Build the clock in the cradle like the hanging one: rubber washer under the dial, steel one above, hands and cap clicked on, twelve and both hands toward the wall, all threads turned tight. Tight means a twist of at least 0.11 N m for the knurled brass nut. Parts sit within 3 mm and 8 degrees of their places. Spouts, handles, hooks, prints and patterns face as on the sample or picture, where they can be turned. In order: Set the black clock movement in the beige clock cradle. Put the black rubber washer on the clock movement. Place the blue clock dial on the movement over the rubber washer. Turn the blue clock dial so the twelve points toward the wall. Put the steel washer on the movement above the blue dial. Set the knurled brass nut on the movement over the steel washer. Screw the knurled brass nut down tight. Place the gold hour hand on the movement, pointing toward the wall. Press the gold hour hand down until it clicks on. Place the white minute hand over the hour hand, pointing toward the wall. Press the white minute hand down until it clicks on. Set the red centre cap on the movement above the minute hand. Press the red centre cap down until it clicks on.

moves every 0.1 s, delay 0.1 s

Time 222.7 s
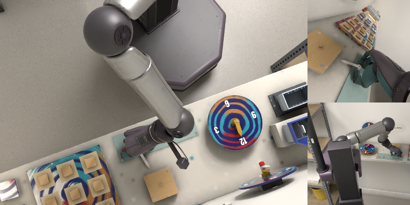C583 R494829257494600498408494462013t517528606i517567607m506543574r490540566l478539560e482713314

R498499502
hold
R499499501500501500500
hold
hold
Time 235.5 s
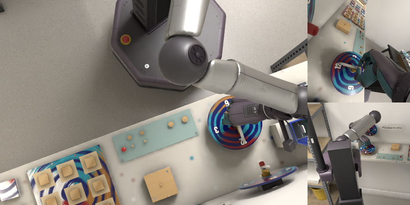C583 R565810277500600500400500491000t518536606i519556608m506544574r490540566l478539560e519712299

R499500501t501506497i501494497m500500499r500500499l501500499
R499502501t499499502i499503502m500500501r500500501l500500501
R499504501
R500505501
R500504501t500499500
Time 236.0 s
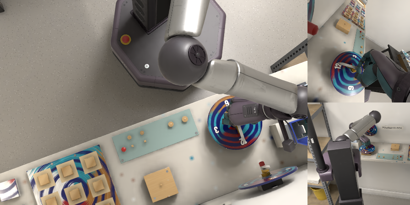C583 R564811277500600500400500491000t517538606i519556608m506544574r490540566l478539560e519713299

hold
R500503501
hold
hold
hold
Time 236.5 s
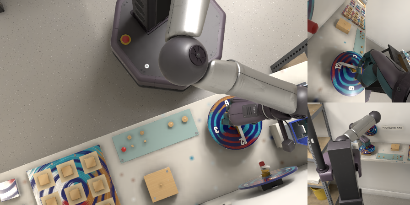C583 R564811277500600500400500491000t517538606i519555607m506544575r490540567l478539560e519713299

Rt501500501
Ri500502502
hold
Rt501499502
Ri499502502
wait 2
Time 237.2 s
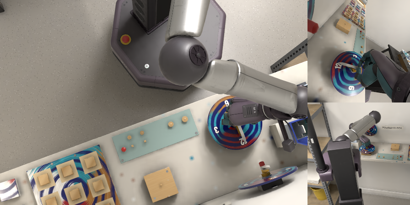C583 R564811277500600500400500491000t517538606i519556607m506544574r490540567l478539560e519713299

R499505501
R499507501i499502503
R499510501
R500513501t501498502
R500515501
